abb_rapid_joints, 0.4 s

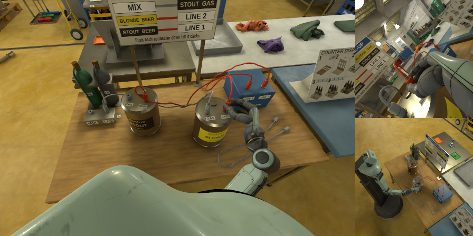R joints -2 0 122 63 -64 37, 538 247 275, -5 99 -13, 100 4 -1, 15, tips 22 39 148, 32 73 150, 9 72 149, -13 51 67. Torso joints 577. Base. Head 49 54. Camera 76 55 798, 39 44 -81, 76 -65 0
MoveAbsJ [-2.0,0.2,122.4,62.6,-63.9,36.9], vmax, fine, tool0;
g_MoveTo 14.5;
Set_thumb [22.4,38.7,148.1];
Set_index [32.3,72.6,150.2];
Set_middle [8.6,72.1,149.4];
Set_ring [-13.4,51.4,67.3];
Set_torso [577.4];
Set_base [0.0,0.0,0.0];
Set_head [49.1,54.1];

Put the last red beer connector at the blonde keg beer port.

MoveAbsJ [-1.9,1.1,124.0,61.3,-66.2,35.8], vmax, fine, tool0;
g_MoveTo 2.0;
Set_thumb [22.0,37.8,148.1];
Set_index [32.2,73.8,150.2];
Set_middle [8.6,72.4,148.6];
Set_ring [-13.4,50.5,67.8];
Set_base [0.1,0.0,0.0];
